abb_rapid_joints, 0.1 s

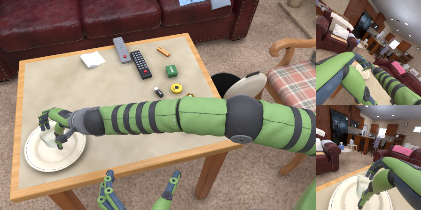R joints -30 81 -28 44 137 -13 -96, 935 90 793, 36 29 -89, 92 -26 29, 67, tips 15 -2 145, 23 81 144, 6 79 144. L joints -5 -1 0 147 -9 -34 61, 541 131 1032, 51 -78 -37, -84 -54 0, 118, tips 15 27 141, 23 -110 144, 6 -110 144. Torso joints 353. Camera 411 296 1564, 30 -51 -80, -86 -51 0
T_ROB_R: MoveAbsJ [-29.5,80.9,-28.2,43.8,137.4,-13.0,-95.6], vmax, fine, tool0;
T_ROB_R: g_MoveTo 67.0;
T_ROB_R: Set_thumb [15.3,-2.0,145.3];
T_ROB_R: Set_index [23.3,81.0,144.0];
T_ROB_R: Set_middle [6.0,78.9,144.3];
T_ROB_L: MoveAbsJ [-5.4,-0.9,-0.2,147.0,-9.4,-34.2,61.3], vmax, fine, tool0;
T_ROB_L: g_MoveTo 118.1;
T_ROB_L: Set_thumb [15.1,27.5,140.9];
T_ROB_L: Set_index [23.2,-110.2,143.8];
T_ROB_L: Set_middle [6.1,-110.3,143.7];
Set_torso [353.1];

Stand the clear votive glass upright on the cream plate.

T_ROB_R: MoveAbsJ [-29.3,83.1,-29.2,42.3,136.8,-12.2,-93.6], vmax, fine, tool0;
T_ROB_R: g_MoveTo 52.5;
T_ROB_R: Set_thumb [16.3,9.2,147.1];
T_ROB_R: Set_index [21.9,68.5,141.9];
T_ROB_R: Set_middle [6.0,73.0,142.9];
T_ROB_L: MoveAbsJ [-5.4,-0.9,-0.2,147.0,-9.5,-34.2,61.4], vmax, fine, tool0;
